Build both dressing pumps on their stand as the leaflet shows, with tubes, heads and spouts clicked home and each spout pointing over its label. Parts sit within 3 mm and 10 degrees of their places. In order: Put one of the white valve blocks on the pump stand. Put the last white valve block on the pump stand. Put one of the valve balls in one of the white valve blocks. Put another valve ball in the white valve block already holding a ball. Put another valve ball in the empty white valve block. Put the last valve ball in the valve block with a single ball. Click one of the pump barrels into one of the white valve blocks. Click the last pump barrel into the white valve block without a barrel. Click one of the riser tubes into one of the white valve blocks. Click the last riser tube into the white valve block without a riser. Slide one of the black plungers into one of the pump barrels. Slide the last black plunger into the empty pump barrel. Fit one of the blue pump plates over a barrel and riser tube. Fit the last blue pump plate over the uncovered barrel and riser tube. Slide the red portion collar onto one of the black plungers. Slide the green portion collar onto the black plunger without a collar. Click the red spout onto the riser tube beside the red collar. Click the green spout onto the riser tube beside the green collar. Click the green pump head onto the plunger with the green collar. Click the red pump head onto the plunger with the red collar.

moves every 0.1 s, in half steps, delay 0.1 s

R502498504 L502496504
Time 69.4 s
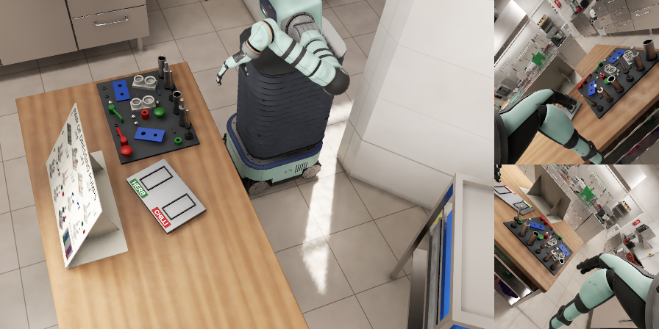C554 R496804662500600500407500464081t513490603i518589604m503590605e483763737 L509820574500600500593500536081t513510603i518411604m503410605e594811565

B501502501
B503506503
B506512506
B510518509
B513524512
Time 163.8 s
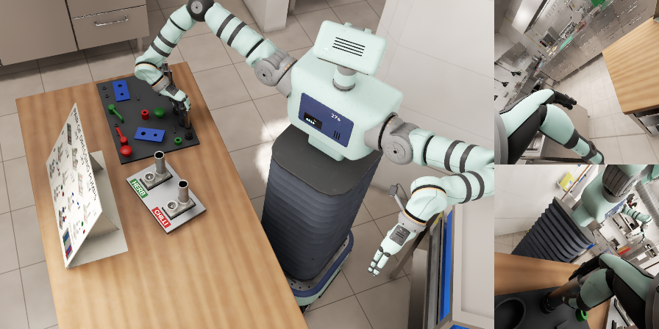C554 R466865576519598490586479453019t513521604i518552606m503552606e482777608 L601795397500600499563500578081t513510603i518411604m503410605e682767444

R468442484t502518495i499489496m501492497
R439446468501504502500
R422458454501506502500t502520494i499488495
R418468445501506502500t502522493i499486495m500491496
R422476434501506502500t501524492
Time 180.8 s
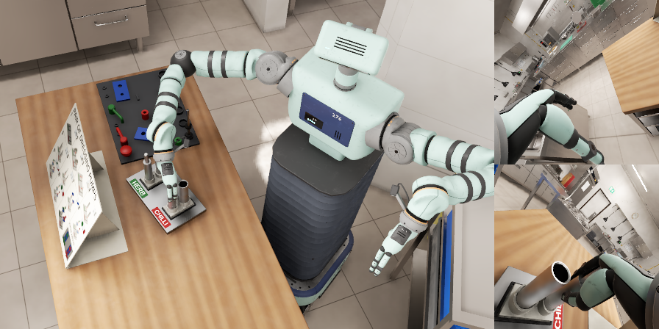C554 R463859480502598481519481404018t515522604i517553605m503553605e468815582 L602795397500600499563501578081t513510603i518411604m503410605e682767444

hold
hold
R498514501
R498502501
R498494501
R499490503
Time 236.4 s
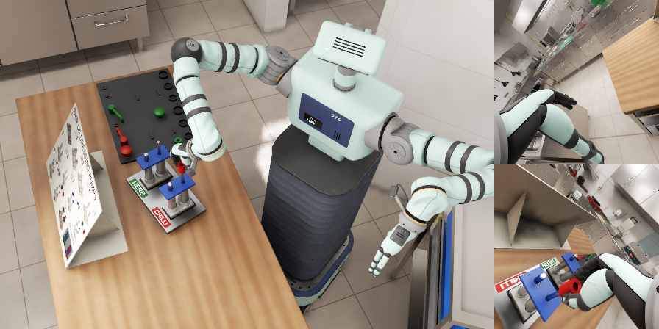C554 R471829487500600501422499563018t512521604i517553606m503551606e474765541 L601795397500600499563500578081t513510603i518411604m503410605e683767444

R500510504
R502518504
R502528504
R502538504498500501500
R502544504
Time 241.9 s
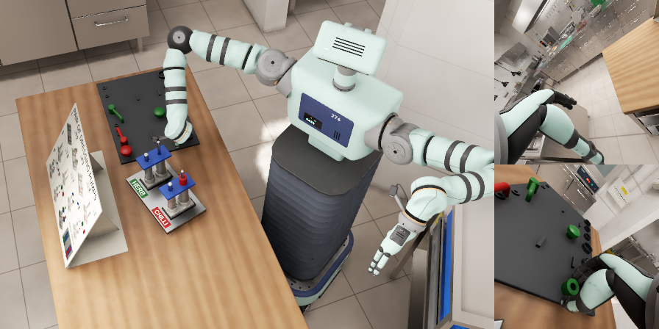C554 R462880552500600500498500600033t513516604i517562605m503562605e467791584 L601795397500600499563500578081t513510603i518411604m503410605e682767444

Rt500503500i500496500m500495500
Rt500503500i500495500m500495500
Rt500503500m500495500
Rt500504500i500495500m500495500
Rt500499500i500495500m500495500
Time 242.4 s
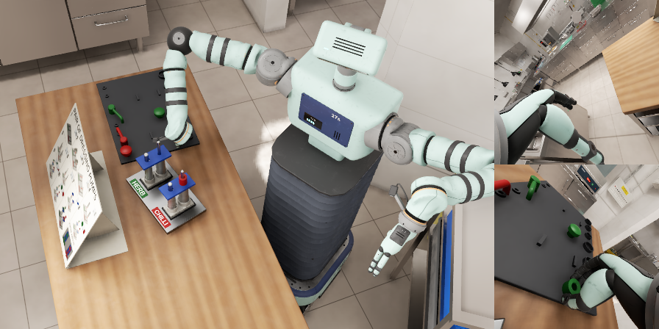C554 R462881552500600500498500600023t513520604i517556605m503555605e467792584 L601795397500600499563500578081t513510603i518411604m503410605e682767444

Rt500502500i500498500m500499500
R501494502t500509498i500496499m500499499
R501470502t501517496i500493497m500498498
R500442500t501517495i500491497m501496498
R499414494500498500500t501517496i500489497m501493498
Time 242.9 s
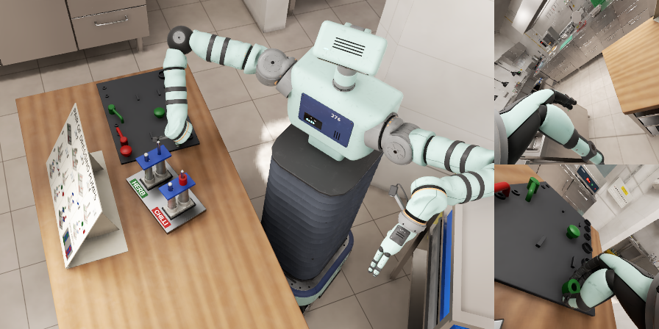C554 R462880552500600500498500600020t513521604i517554606m503553605e467790585 L601795397500600499563500578081t513510603i518411604m503410605e682767444

R498398486500494500500t501516496i499489497
R494394472500488500500
R488396459502484499500
R483402444502478499500
R480412432501474502500
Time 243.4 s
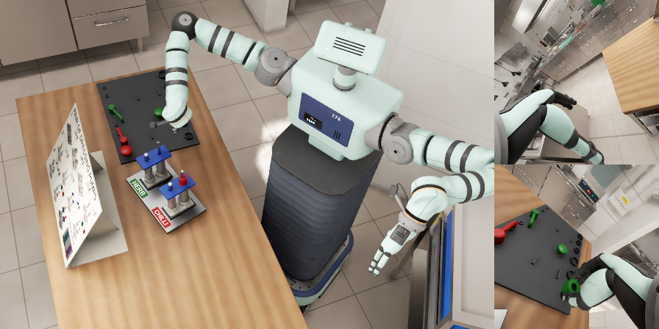C554 R460853546500600500490500599018t513522604i517554605m504553606e470779588 L601795397500600499563500578081t513510603i518411604m503410605e682767444

R479420424501470502500
R478428418503466501500e496460434
R476438414501464502500e500460428
R476450414499466503500e502468431
R482474436501474502500
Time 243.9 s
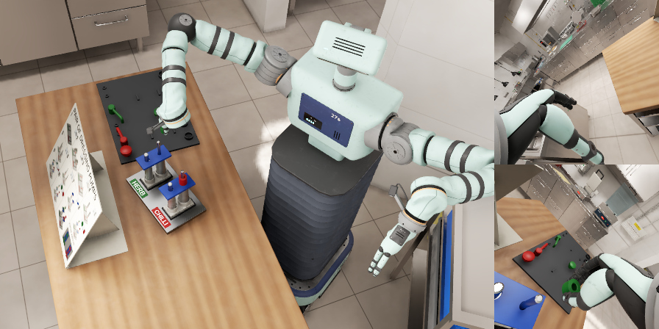C554 R454832525499600501461499592018t513522604i517554605m504553606e470770573 L601795397500600499563500578081t513510603i518411604m503410605e682767444

R488496459500482500500
R494504481
R497502497498498501500
hold
R502498504
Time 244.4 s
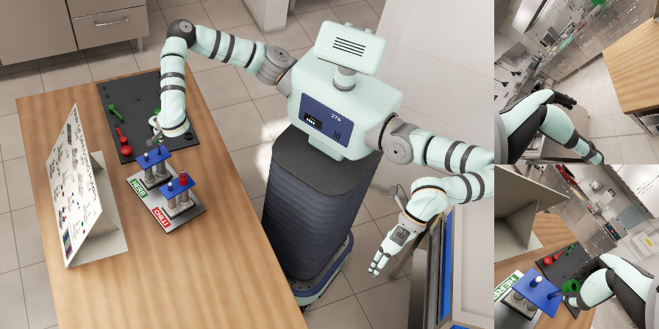C554 R451830514499600501449498586018t513522604i517554605m504553606e469768565 L601795397500600499563500578081t513510603i518411604m503410605e683767444

hold
hold
R501502502
R502506504501500502500
R502508504
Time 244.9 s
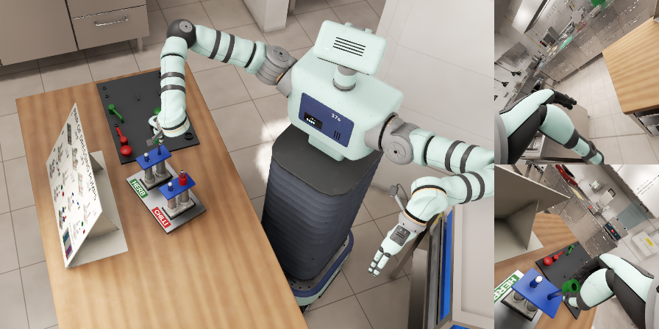C554 R451830514498600501449499586018t513522604i517554605m504553606e469768565 L601795397500600499563500578081t513510603i518411604m503410605e683767444

R500510504t502516495
R500518504499500498500
R499528503498500496500
R499540503
R499544503
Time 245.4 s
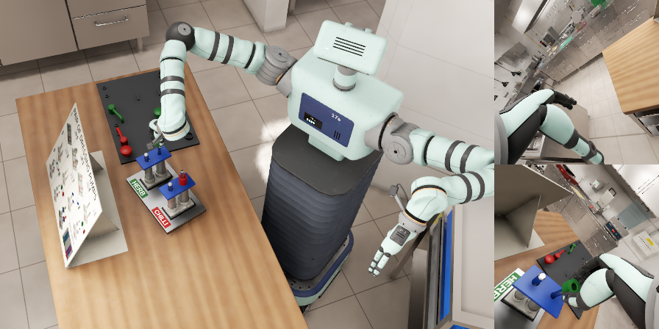C554 R451836515499600501449499586018t514522604i517554606m504552606e468771564 L601795397500600499563500578081t513510603i518411604m503410605e683767444

R499542503
R499538503
R502526504
R502512504
R501504502
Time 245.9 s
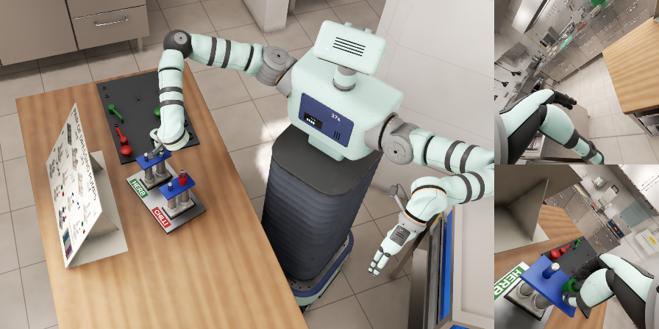C554 R450847515499600501449499586018t514522604i517554606m504552606e467777563 L601795397500600499563500578081t513510603i518411604m503410605e683767444

hold
hold
R501498502t501512497i500492498m500495498
Rt500504499i500497499m500498499
Rt500499500i500501500m500501500
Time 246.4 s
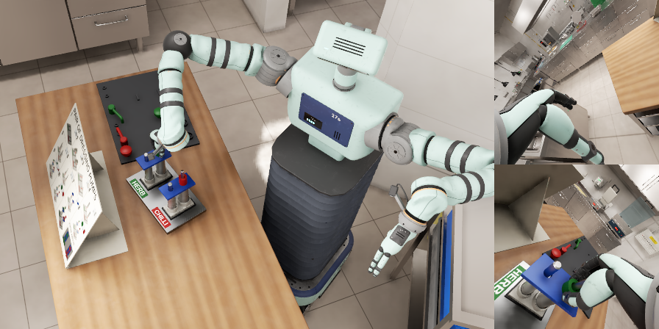C554 R450848515499600501449499586018t514522604i517554606m504552606e466778563 L601795397500600499563500578081t513510603i518411604m503410605e683767444

Rt500499500i500501500m500502500
Rt500499500i500502500m500502500
R499494503t500498500i500502500m500503500
R497470503500498500500t500495500i500507500m500507500
R488444503500494500500t499490500i500511500m500512500
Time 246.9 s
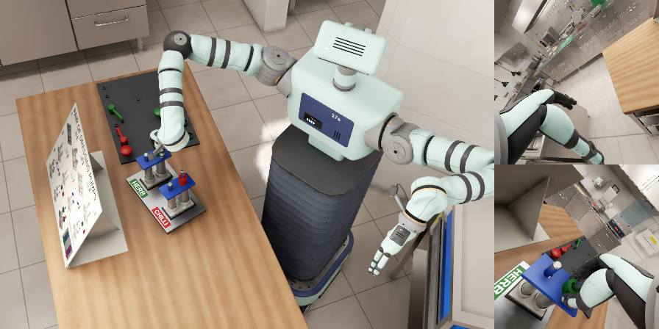C554 R450848515499600501449499586023t514520605i518556606m503555606e466777563 L601795397500600499563500578081t513510603i518411604m503410605e683767444

R455434503500474500500t499490500i500512500m500513500
R420444508500454500500t499494500i500508500
R402480521500438500500
R399520535500430500500
R410550554498428501500
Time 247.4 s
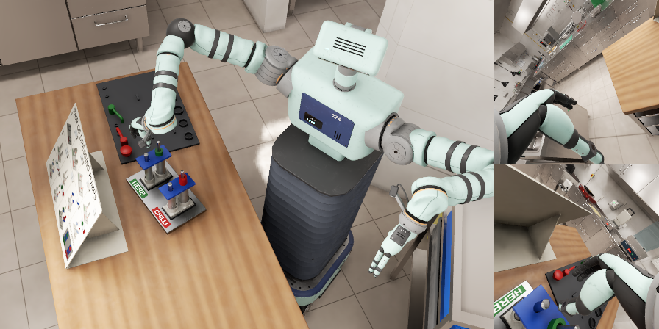C554 R435836516500600501425500566047t513510605i518569606m503569606e468772571 L601795397500600499563500578081t513510603i518411604m503410605e683767444

R426566569498428501500
R445576582498430501500m500499500
R462582590498432501500
R478584591498440501500
R490582588498448501500
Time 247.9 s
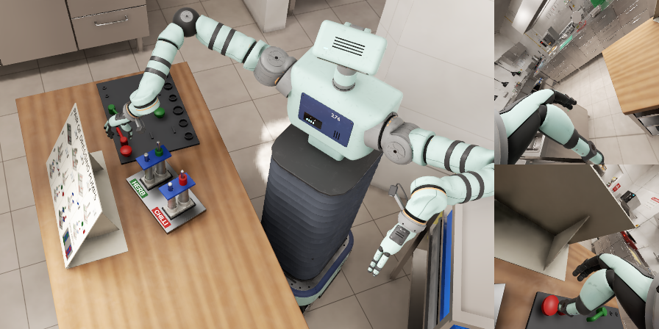C554 R416854535501600501400501506047t513510605i518569606m503569606e473779593 L601795397500600499563500578081t513510603i518411604m503410605e683767444

R498570563498464501500
R502552534498482501500
R502528514
R502508505
R503500501500500500500
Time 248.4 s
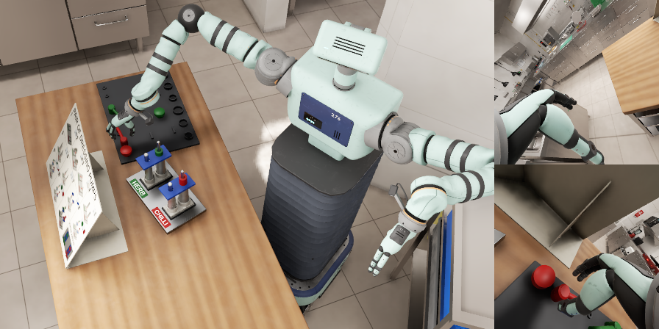C554 R415871549500600500402500478047t513510605i518569606m503569606e475782600 L601795397500600499563500578081t513510603i518411604m503410605e682766444

hold
hold
hold
R501506502t500503500i500498500m500497500
R503516501t500505500i500496500m500494500
R502524499
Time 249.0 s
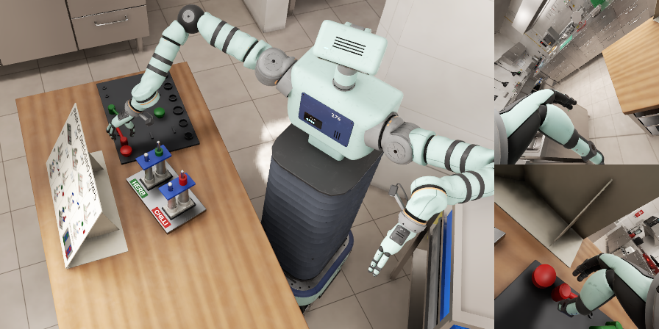C554 R415872549500600500402500478046t513510605i518569606m503568606e475782599 L601795397500600499563500578081t513510603i518411604m503410605e682766444

R501528502t500505500i500495500m500494500
R501524502t500504500i500494500m500494500
R503512501t500504500i500494500m500494500
R503504501t500504500i500493500m500494500
Rt500504500i500493500m500494500
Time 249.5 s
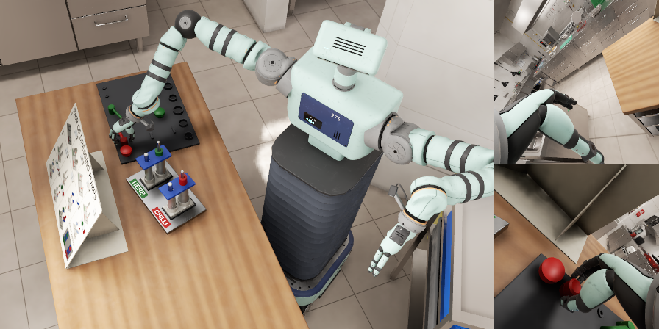C554 R415878549500600500402500478031t513517605i518561606m503559606e473785597 L601795397500600499563500578081t513510603i518411604m503410605e683767444

Rt500505500i500493500m500494500
Rt500505500i500493500m500494500
Rt500500499i500493499m500499499
Rt500505499i500496499m500497499
Rt501514496i500492497m500495497
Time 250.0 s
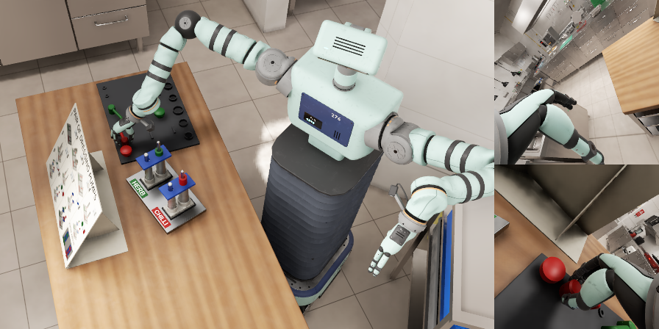C554 R415879549500600500402500478021t513519605i518553606m503553606e473785597 L601795397500600499563500578081t513510603i518411604m503410605e683767444

R501492502t502521494i499490496m500494497
R503470501500502500500t501517496i499492497m500495498
R509444500500506500500
R527422497500526500500t501515496i500491497
R545410493500548500500t501516496i500490497m501494498
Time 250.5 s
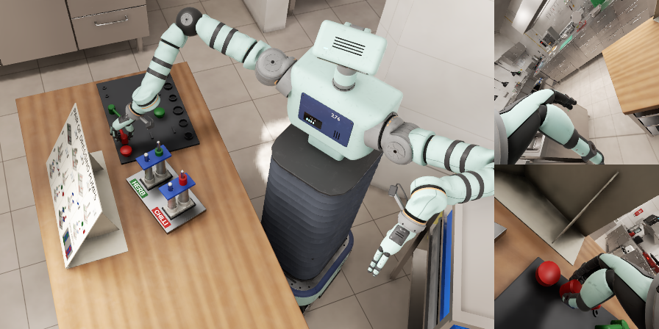C554 R415875549500600500402500479019t513521604i517552606m503553605e474782599 L601795397500600499563500578081t513510603i518411604m503410605e683767444

R557418490500562500500t501518495i500488496m501493497
R560432488502570499500t501520494i499487495m501492497
R559444484502572499500
R555452481502570499500
R553456482502570499500t502521494
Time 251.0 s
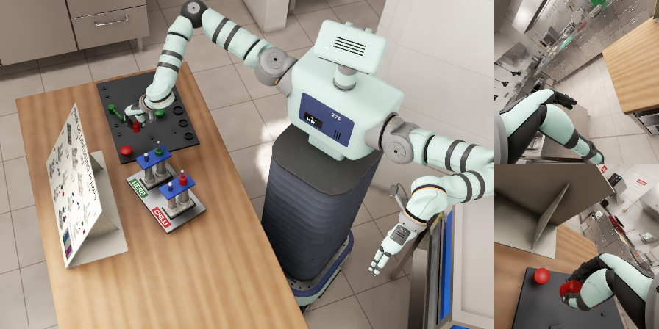C554 R429853546500600500407500536019t513521604i518552605m504553606e477778601 L601795397500600499563500578081t513510603i518411604m503410605e682766444

R553460480500572500500e478490446
R550464479500572500500e478490442
R546464477501572497500
R546466475501572497500
R543470474502572499500
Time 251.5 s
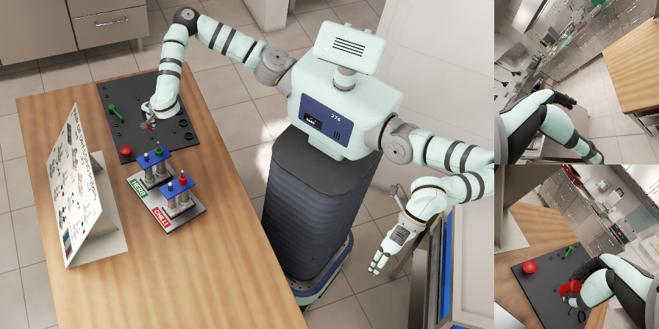C554 R443843540500600500449500586018t513521604i518552605m504553606e471776588 L601795397500600499563500578081t513510603i518411604m503410605e682767444

R540472473502572499500
R538474472499572498500e492490453
R534474469499570498500e493496459
R532474468500570500500
R529478467500572500500
